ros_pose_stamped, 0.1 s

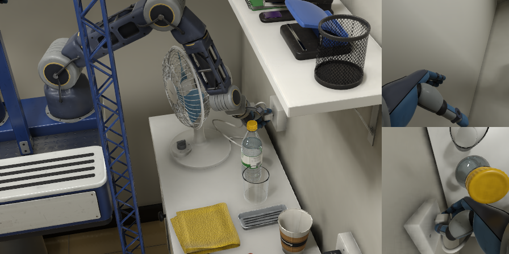R 131 -729 171, 45 -87 -18, -3 19 -98, 8, tips 11 25 103, 12 55 105, 6 37 53, -8 37 47. L 543 66 451, -19 -97 -15, -89 23 -40, 81, tips 13 10 103, 18 -89 104, 3 -89 105, -11 -90 102. Camera -1268 -312 1255, 79 -10 -61, -16 -98 -6
right_pose: {position: {x: 0.1313, y: -0.7295, z: 0.1714}, orientation: {x: -0.158, y: 0.752, z: -0.617, w: 0.171}}
right_gripper: {position: 0.0082}
right_thumb: {thumb_x: 0.0106, thumb_y: 0.0254, thumb_z: 0.1033}
right_index: {index_x: 0.0124, index_y: 0.0552, index_z: 0.1055}
right_middle: {middle_x: 0.0055, middle_y: 0.0372, middle_z: 0.0531}
right_ring: {ring_x: -0.0083, ring_y: 0.0365, ring_z: 0.0468}
left_pose: {position: {x: 0.5431, y: 0.0659, z: 0.4513}, orientation: {x: 0.349, y: -0.671, z: 0.510, w: 0.409}}
left_gripper: {position: 0.0806}
left_thumb: {thumb_x: 0.0126, thumb_y: 0.0103, thumb_z: 0.1033}
left_index: {index_x: 0.0178, index_y: -0.0890, index_z: 0.1043}
left_middle: {middle_x: 0.0033, middle_y: -0.0895, middle_z: 0.1053}
left_ring: {ring_x: -0.0106, ring_y: -0.0901, ring_z: 0.1021}

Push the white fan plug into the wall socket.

right_pose: {position: {x: 0.1317, y: -0.7294, z: 0.1719}, orientation: {x: -0.158, y: 0.753, z: -0.616, w: 0.170}}
right_gripper: {position: 0.0000}
right_thumb: {thumb_x: 0.0167, thumb_y: 0.0539, thumb_z: 0.0910}
right_index: {index_x: 0.0188, index_y: 0.0242, index_z: 0.0910}
right_middle: {middle_x: 0.0055, middle_y: 0.0374, middle_z: 0.0539}
right_ring: {ring_x: -0.0083, ring_y: 0.0366, ring_z: 0.0468}
left_pose: {position: {x: 0.5434, y: 0.0651, z: 0.4514}, orientation: {x: 0.349, y: -0.671, z: 0.510, w: 0.408}}
